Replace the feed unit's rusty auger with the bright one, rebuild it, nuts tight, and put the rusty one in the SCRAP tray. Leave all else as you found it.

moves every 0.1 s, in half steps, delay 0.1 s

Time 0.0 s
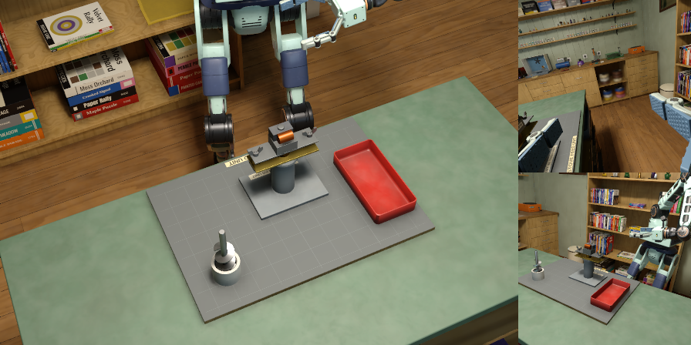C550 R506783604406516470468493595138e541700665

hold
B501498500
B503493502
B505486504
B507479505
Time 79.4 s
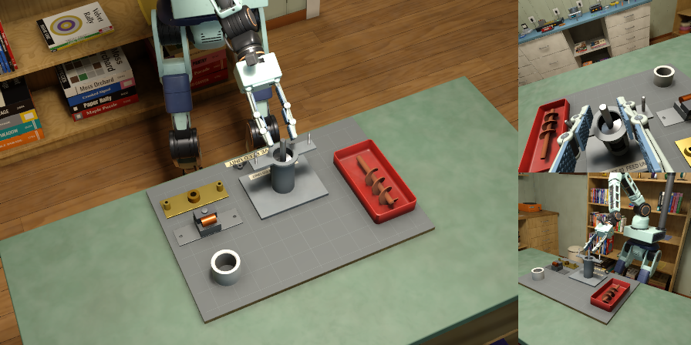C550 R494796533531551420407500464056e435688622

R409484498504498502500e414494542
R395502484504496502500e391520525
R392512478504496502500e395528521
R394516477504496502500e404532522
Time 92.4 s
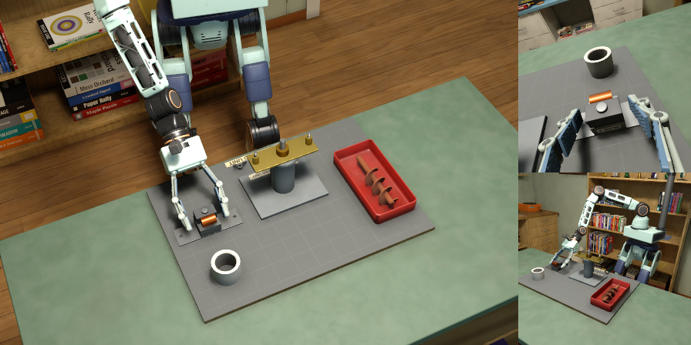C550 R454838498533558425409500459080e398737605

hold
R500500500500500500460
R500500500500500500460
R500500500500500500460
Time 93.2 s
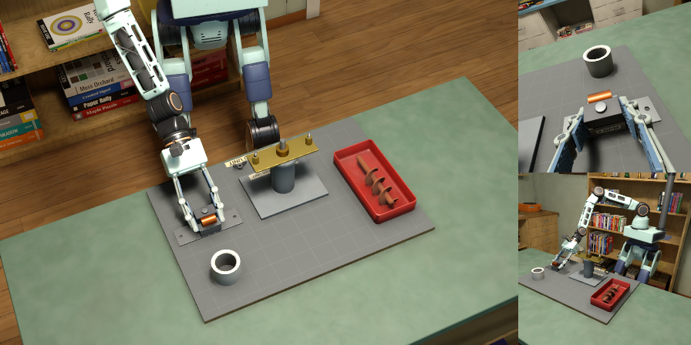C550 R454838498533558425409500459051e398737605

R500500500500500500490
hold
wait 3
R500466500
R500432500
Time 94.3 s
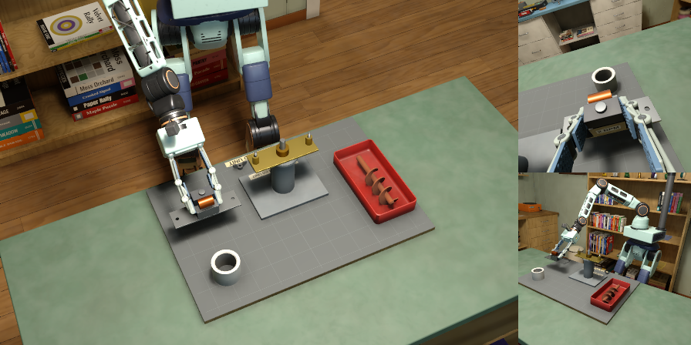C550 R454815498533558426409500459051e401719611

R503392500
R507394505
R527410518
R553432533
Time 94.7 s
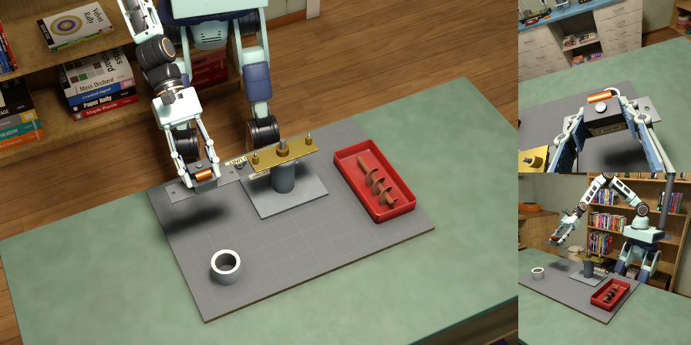C550 R456794500533558426409500459051e406704620

R575460545
R584484551
R588496556
R585498556500498500500
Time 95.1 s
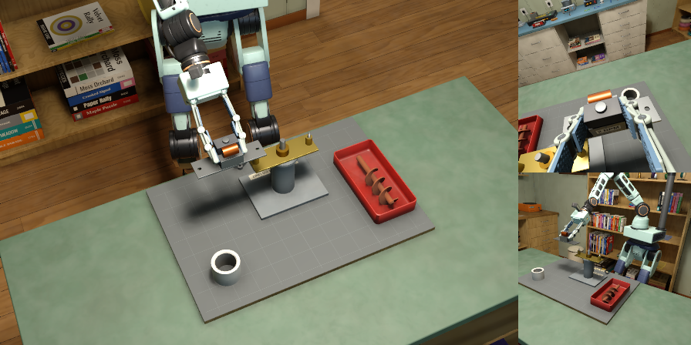C550 R476789512533558425409500459051e419693623

R585498556
R586498554
R582500553e569474508
R577504550e563482505
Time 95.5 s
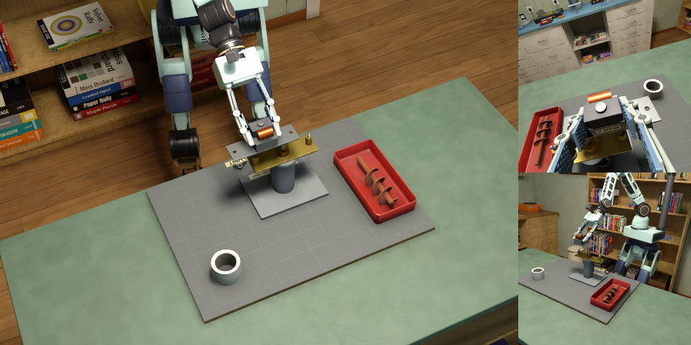C550 R492790523533558425409500459051e433687625

R548518532e536500492
R519528515
R503520503
hold
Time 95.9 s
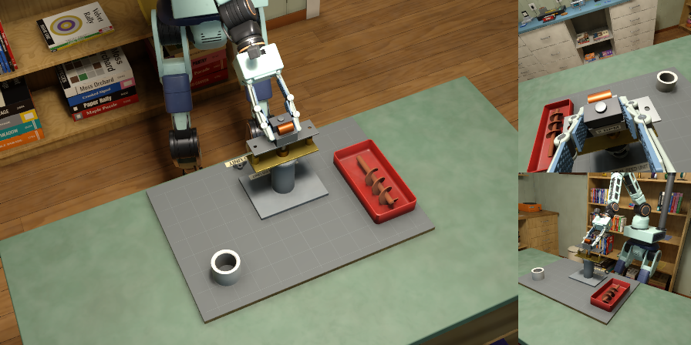C550 R499795527534558426409500459051e438688623

hold
hold
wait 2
R499498501
R497502503499500499500
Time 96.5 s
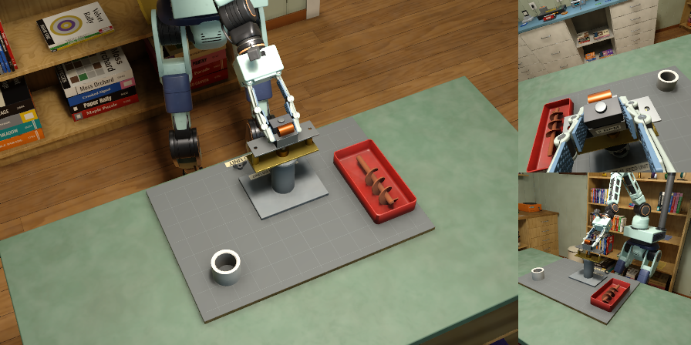C550 R499795527534558426409500459051e438688622

R497506503497500497500
R497506503
R499508501
R501506501
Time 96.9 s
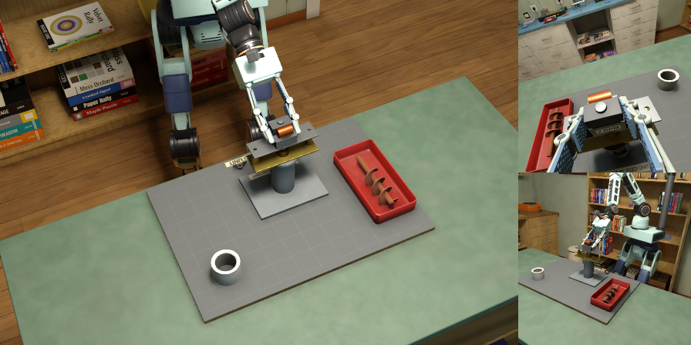C550 R498796527534557425409501459051e436689621

R500508500
R499508501
R497508503
R499508501
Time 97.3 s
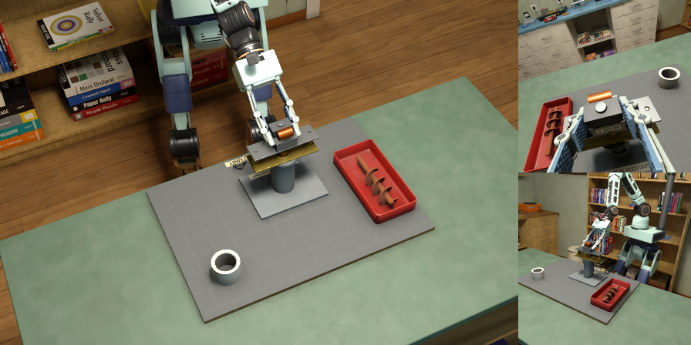C550 R498799527534557425409501459051e435691619

R499506501
R500506500
R500506500500500500529
hold
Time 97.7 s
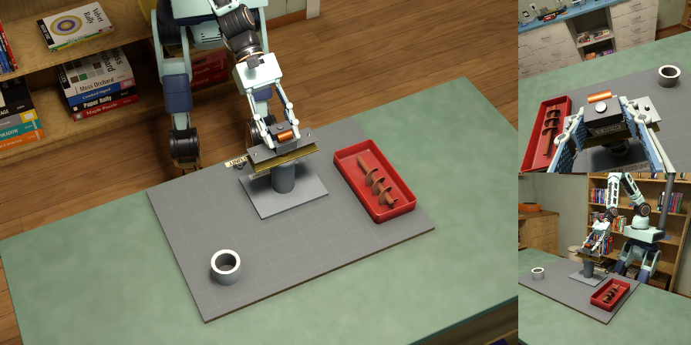C550 R499801527534557425409501459051e435692617

hold
hold
hold
hold
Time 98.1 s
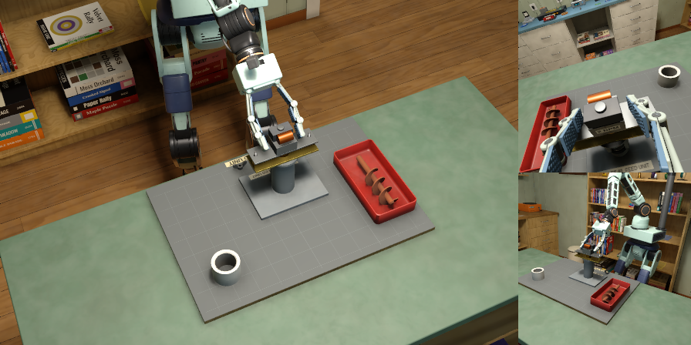C550 R498801527534557425409501459080e435692617

hold
hold
R493482517
R486460532
R481442541
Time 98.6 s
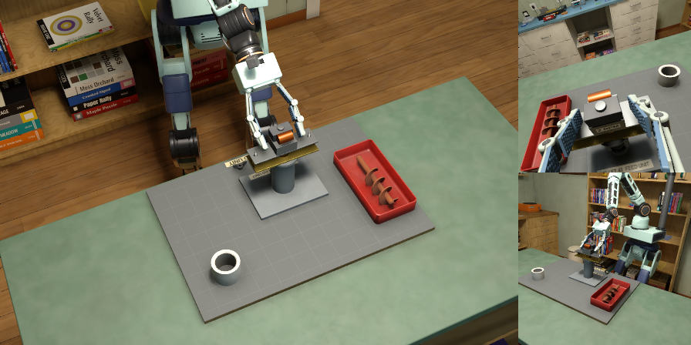C550 R497798529534557425409501459080e435688622

R482442546500496503460
R491466553505484514460
R502496560511472528460
R515526559514458536460
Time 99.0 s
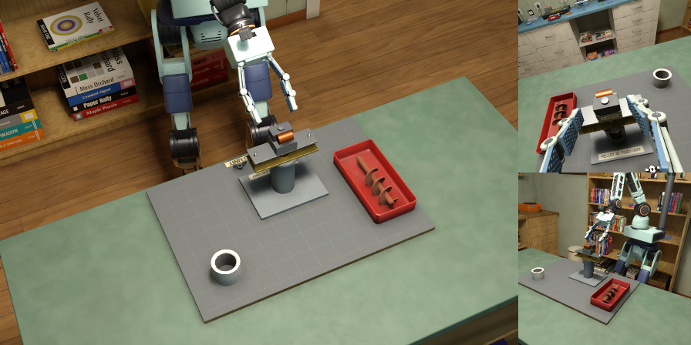C550 R495789542536563431415493449059e436679637

R524546551515448540468
R526554547515442540500
R529556547515440538500
R523556541514440536500
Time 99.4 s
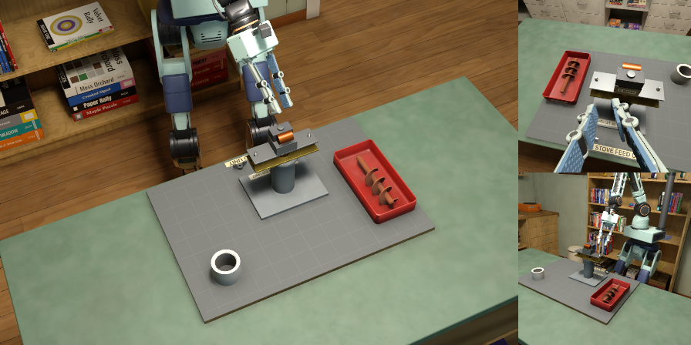C550 R500800553538581455448478418027e438680634

R518556529515440538500
R513554518515444540500e530530446
R508554509513446545500e541534444
R504554502513446545500
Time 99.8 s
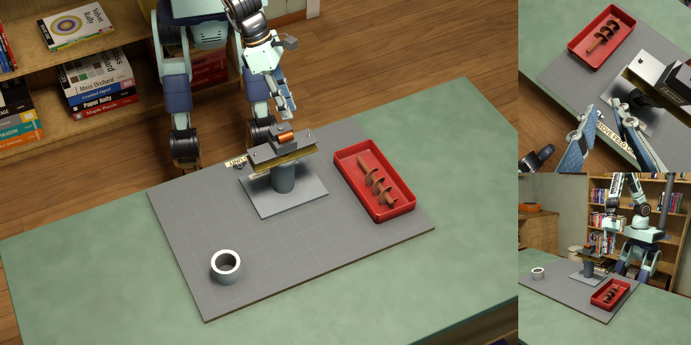C550 R502812558525594478495479402027e444687623

R503554497516446542500
R500560497519446536500
R500566497520450531500
R501560499513470518500
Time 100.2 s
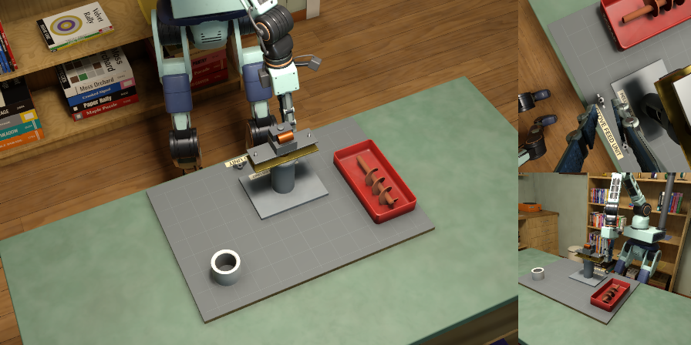C550 R503825557503600498537497407027e454700608

R500548500
R499526501499500501500
hold
hold
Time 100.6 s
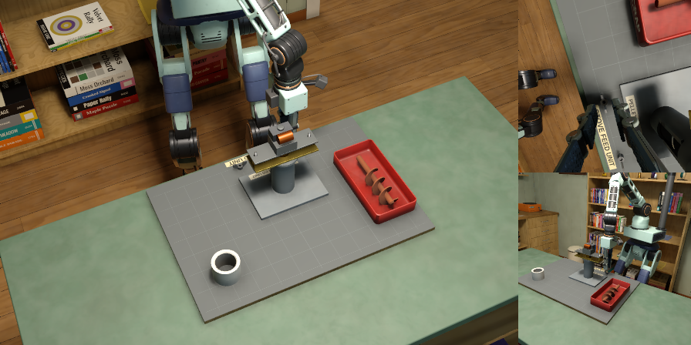C550 R503832557500600500541500409027e456705605

hold
R499516501
R497530500
R499532499501502499500
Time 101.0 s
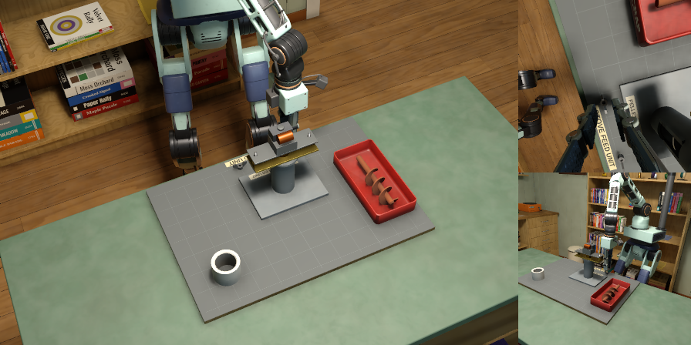C550 R502835557500600500541500409027e457706603

R500522500e496516490
R499514501e496510493
Re499502499
hold
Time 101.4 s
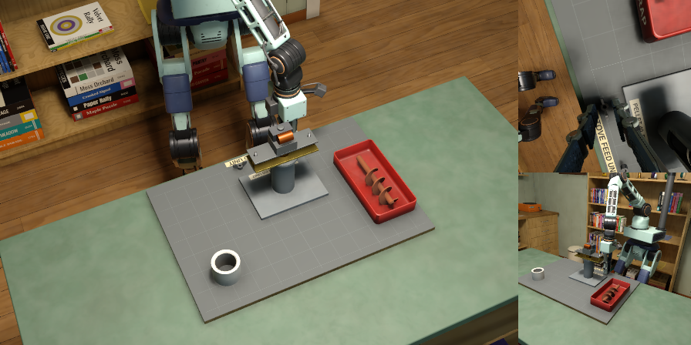C550 R502838557500600500540500409027e457708602

R501500501500500500473
hold
hold
hold
hold
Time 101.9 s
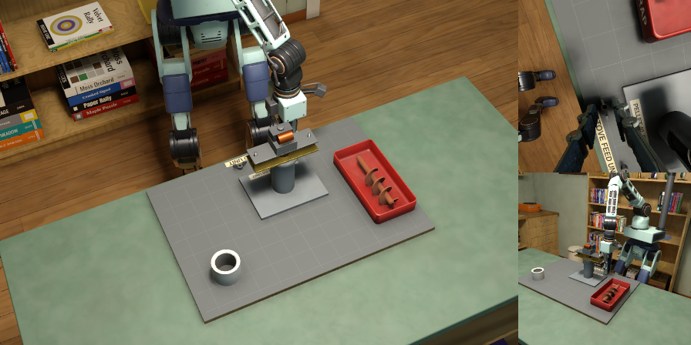C550 R502838557500600500540500409027e457708602

hold
hold
hold
hold
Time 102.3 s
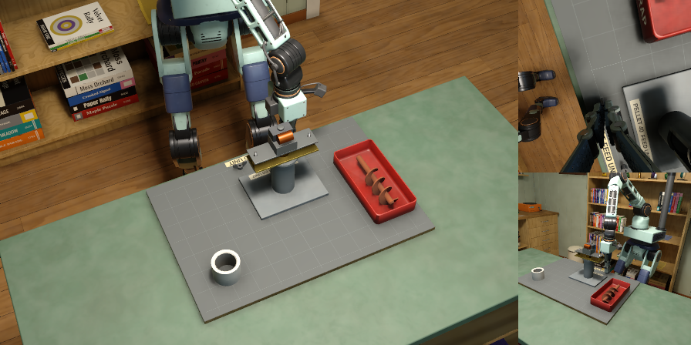C550 R502838557500600500540500409003e457708602

hold
hold
hold
R500468497
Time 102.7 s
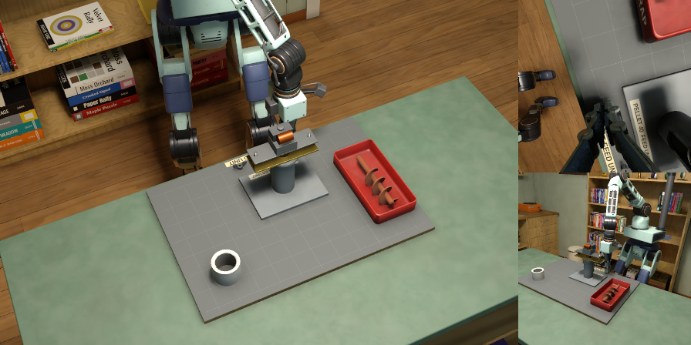C550 R502838557500600500540500409003e457708602

R500436497500496500500
R502412496500490500500
R503406492500486500500e479464527
R505404488500482500500e479470524
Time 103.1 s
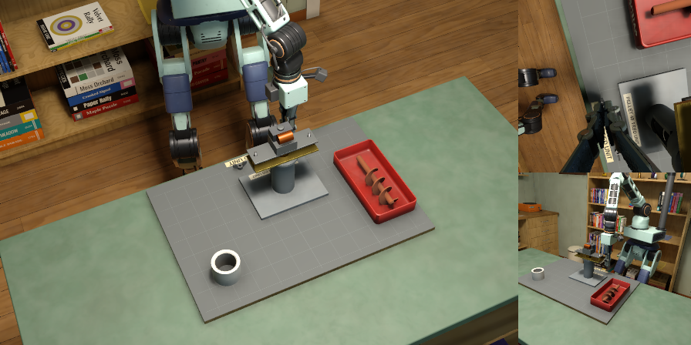C550 R503821556500600499546499411003e453700608

R504404486500480500500e484472525
R505404485501482501500e490476522
R507406481501482501500
R513420464500484500500
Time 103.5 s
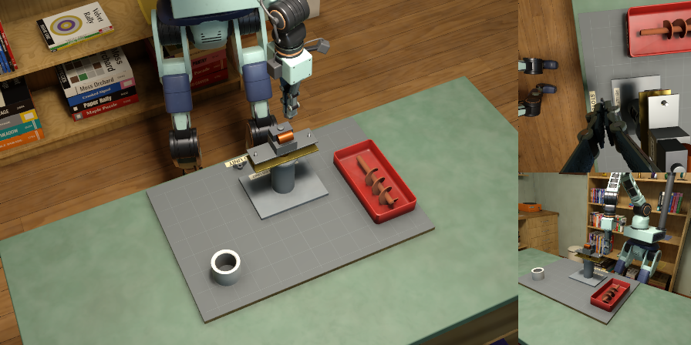C550 R504797551500600500560500420003e451695613

R522436443500486500500
R528466426
R531492418
R525510435
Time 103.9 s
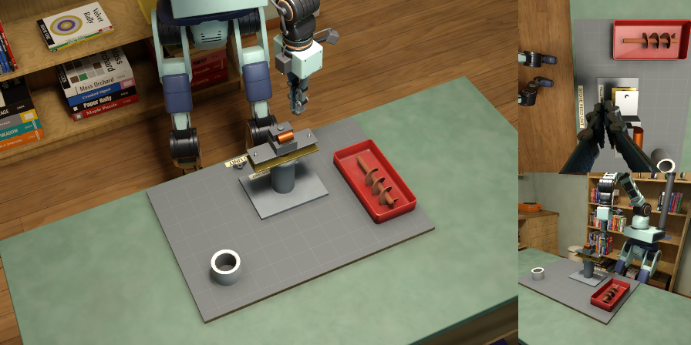C550 R509790538500600501563500423003e457703606

R513518461
R504512483
hold
hold
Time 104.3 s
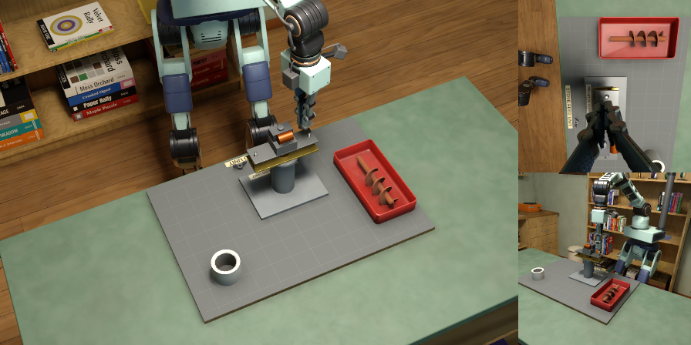C550 R511793532500600500563500422003e460708603

hold
R511510501
R520518501
R517520501
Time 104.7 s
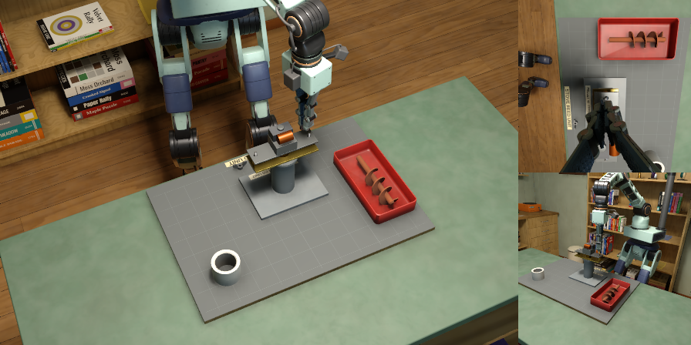C550 R513795533500600500563500422003e462709602

R506518500e496512493
R500516500e493510493
R499514499
R499512499
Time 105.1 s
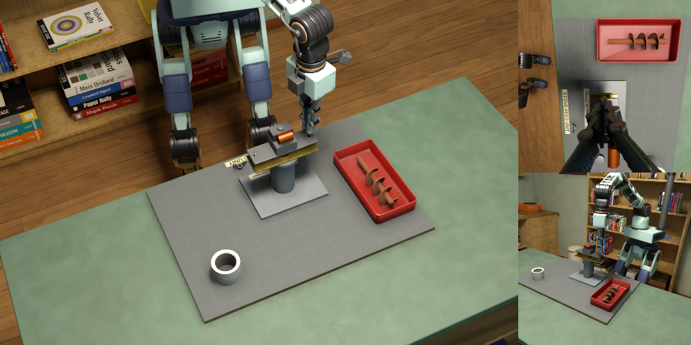C550 R514798533500600500563500422003e461711601

R500506500
hold
hold
R500502500500544500500
R500502500501588499500
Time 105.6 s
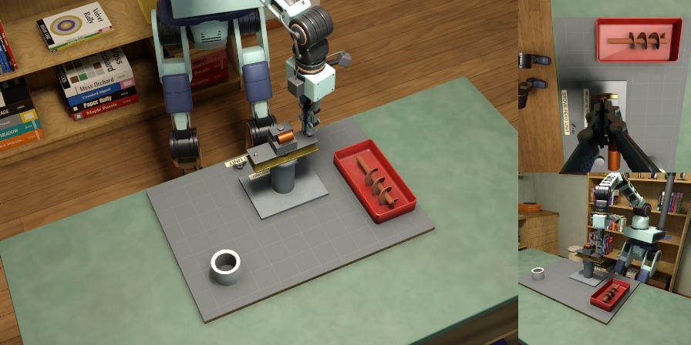C550 R514798533500600500553500415003e462711601

R501502499503604500500
R501502499501598501511
R501502499500564500500
hold
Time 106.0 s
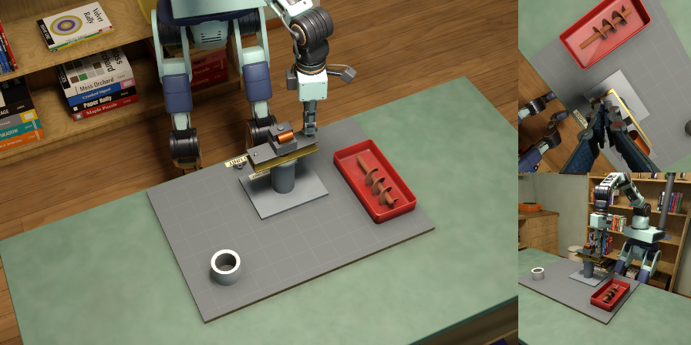C550 R514799533500600500490500401015e466709603

hold
R500498500
R500486500
R500476503500496500483e494494503
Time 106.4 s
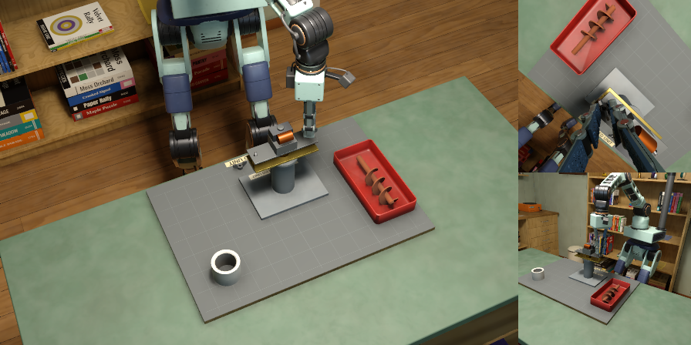C550 R514798533500600500489500401017e466708603

R506480513500474500500e490490504
R510494523500450500500e487488506
R512502532500432500500e485486508
R512504535500428500500e484488506
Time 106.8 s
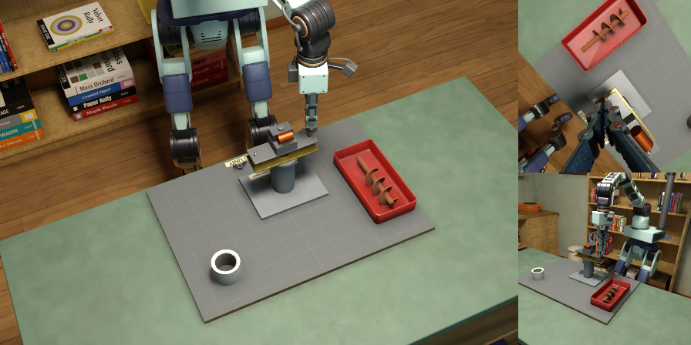C550 R515795536500600500514500401000e463706605

R507514523500454500500
R505526506
R514522482
R525508465500500500500
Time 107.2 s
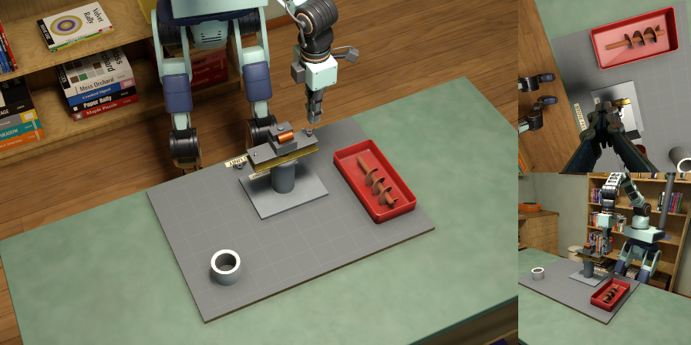C550 R518799538500600500541500409000e463707604

R522500453
R514500450
R488502457
R465502467
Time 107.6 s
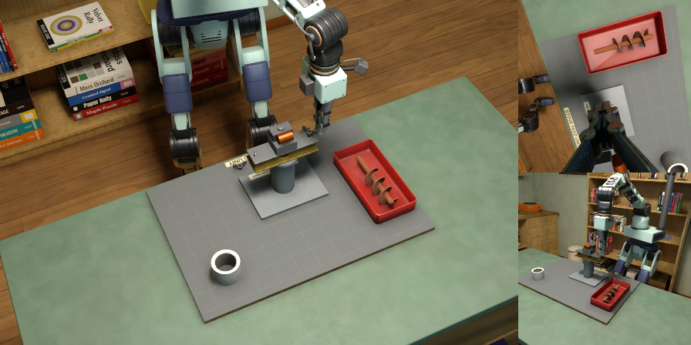C550 R521799530500600501541501409000e469717599

R450500475
R448500484
R460500512
R470500535
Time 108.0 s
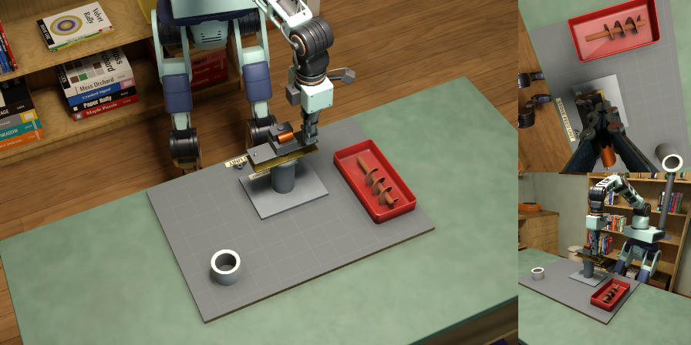C550 R510799526500600500541500409000e463714599

R476498548e460454525
R483498553
R507498544
R535500533
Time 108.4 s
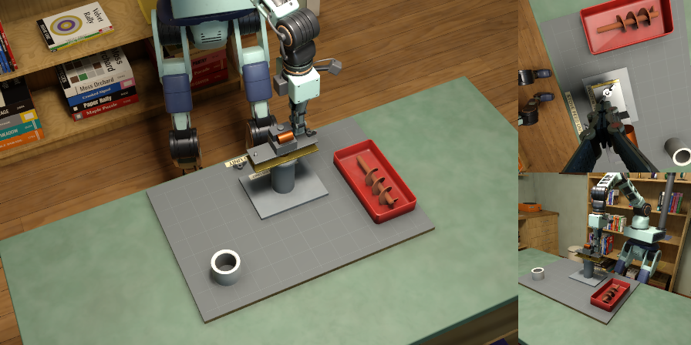C550 R506799535500600499541499409000e457705604

R552502526
R554502516
R546500491
R533500465
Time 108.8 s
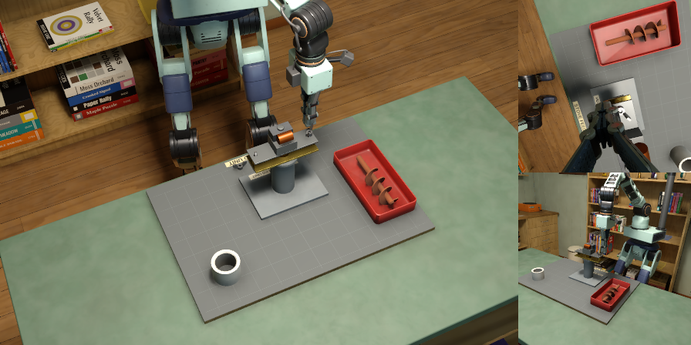C550 R516799540500600500541500409000e463707604

R525502450
R516502448
R488502457
R464500465
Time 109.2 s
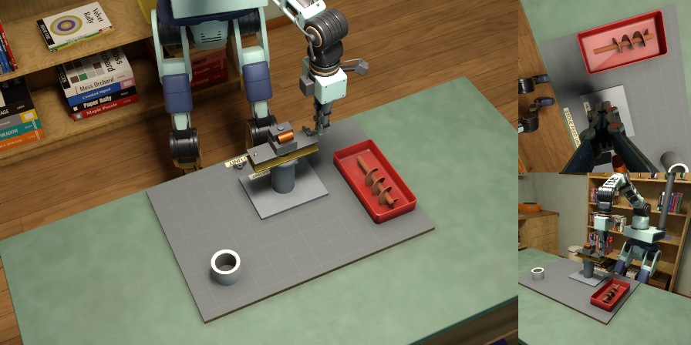C550 R521799530500600501541501409000e469717599

R450500475
R447500486
R460498512e459472508
R470500535
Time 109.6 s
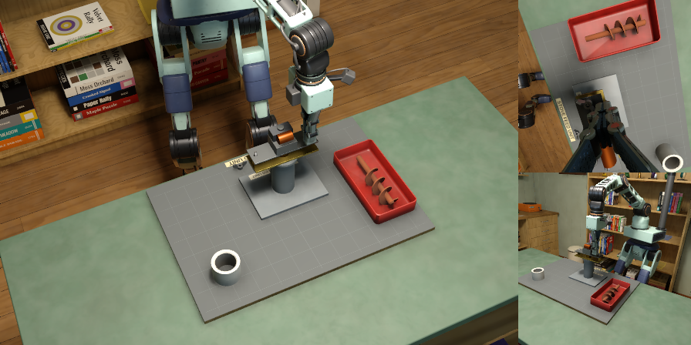C550 R510799526500600500541500409000e462714599

R479500548
R484500552
R509498543
R534500534
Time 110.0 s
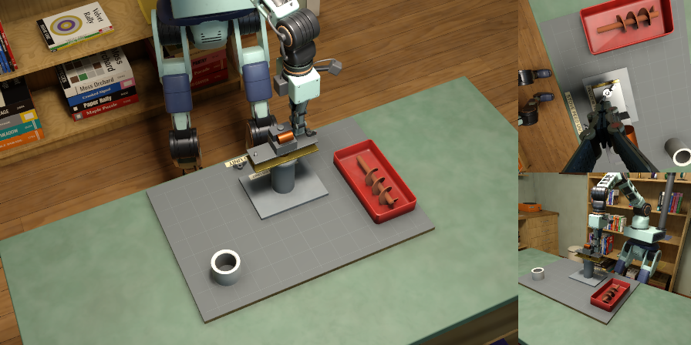C550 R507799535500600499541500409000e457705604

R550500525
R553500514
R544500490
R534502469
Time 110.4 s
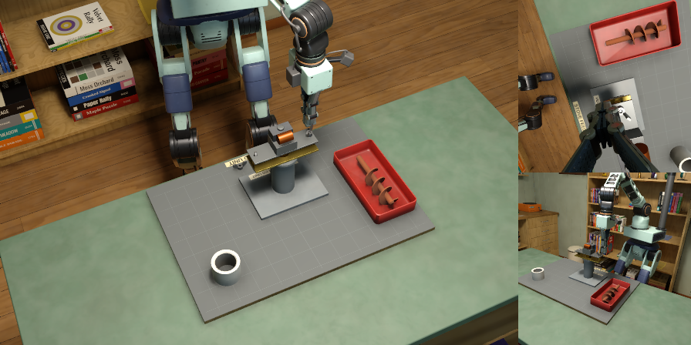C550 R517799539500600500541500409000e464707604

R520502474
hold
hold
hold
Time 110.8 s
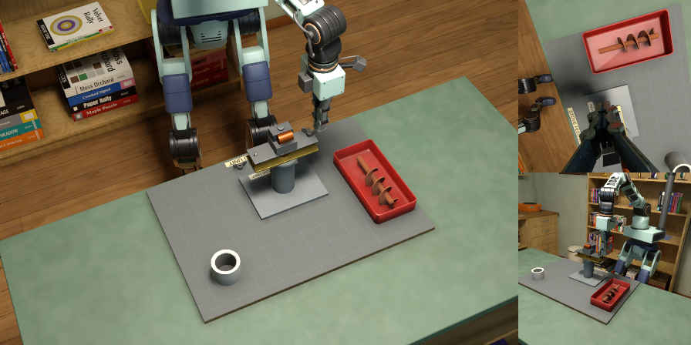C550 R520800535500600500541500409000e466711602

R506500476
R507500456
R488504457
R464502465
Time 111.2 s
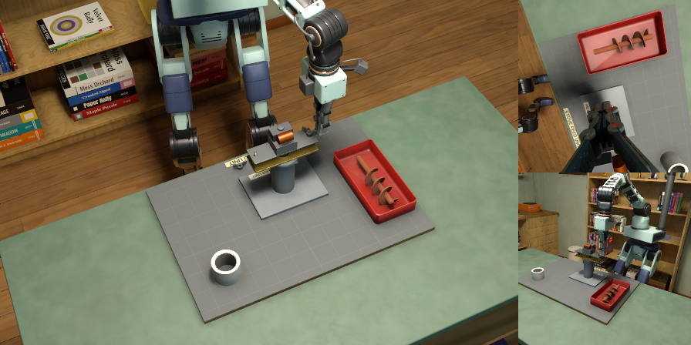C550 R520800529500600500541500409000e469717599

R450500475e471506491
R448500484
R460500512
R470498535
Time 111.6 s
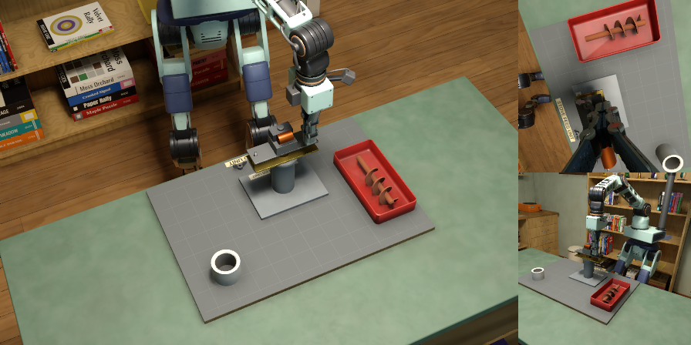C550 R510800526500600500541500409000e462715599

R476498548
R484498552
R510500544
R534500534
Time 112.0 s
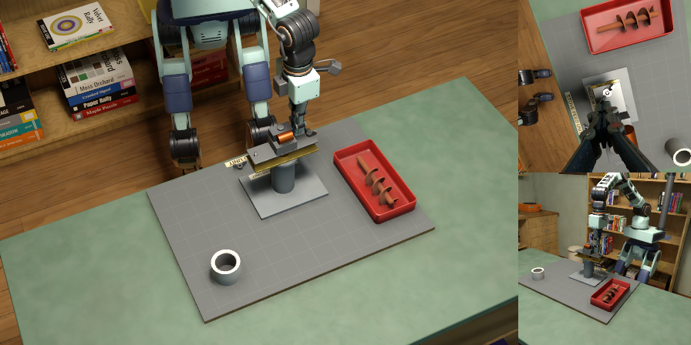C550 R507800536500600499541499409000e458705604

R550502525
R553500514
R546500491
R534500466
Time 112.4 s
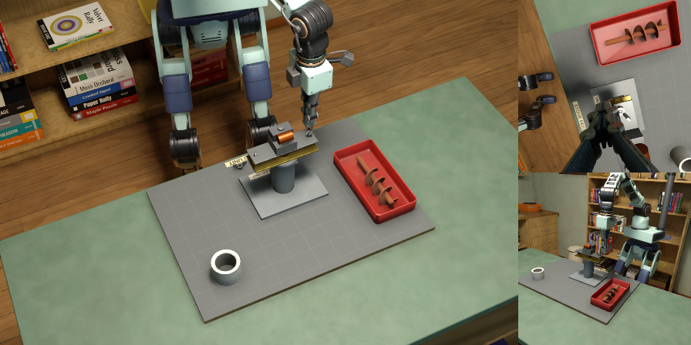C550 R517800539500600500541500409000e464707604

R524502452e527552470
R516502448
R488502457
R465500467
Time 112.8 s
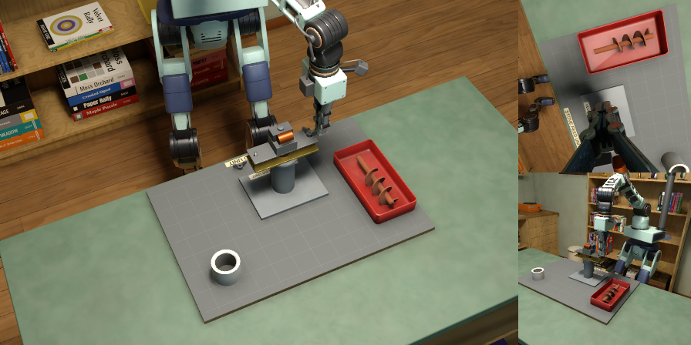C550 R520800529500600501541501409000e469717599

R449500473
R446500484
R458500510
R470500535
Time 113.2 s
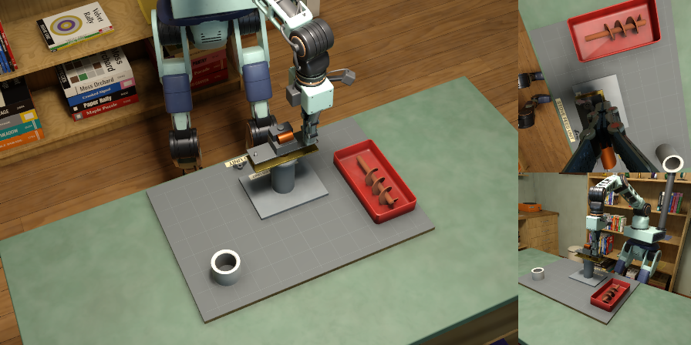C550 R511800526500600500541500409000e463715599

R477500550
R484498552
R509498543e488474516
R528498534
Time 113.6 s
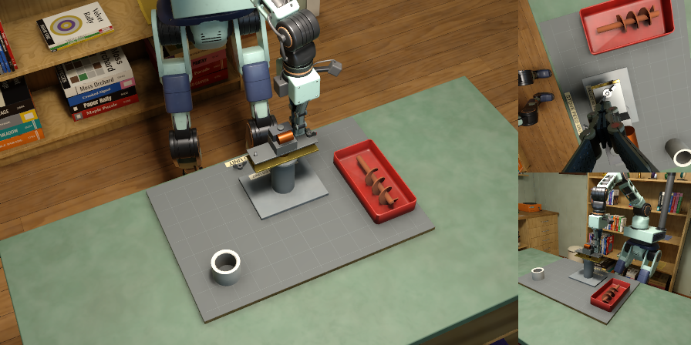C550 R507800535500600499541499409000e457706604

R524486521
R514470512501494499527
R503474497501472499500
R502492487500444500500
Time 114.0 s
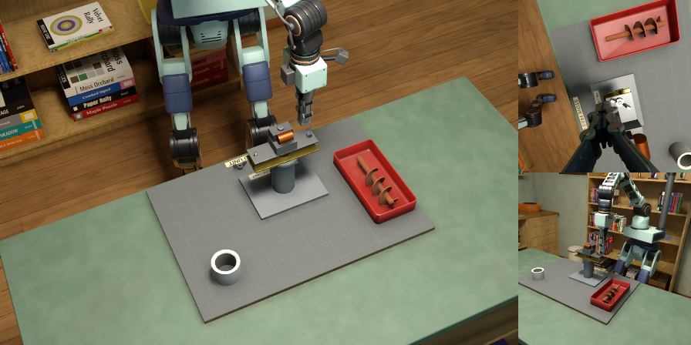C550 R511796539500600500545500411002e458704605

R508500482500424500500
R510496481500414500500
R508494482500412500500e497530479
R508496482499416501500e495530480
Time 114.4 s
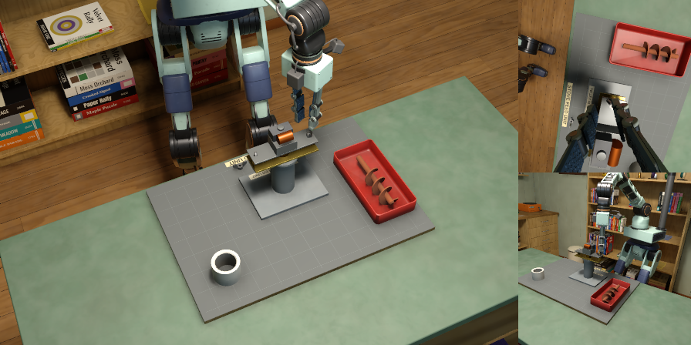C550 R512795535500600500587500450027e458710601

R505498485497432500500e498522486
R505500490499452499500
R502500496500476500500
hold
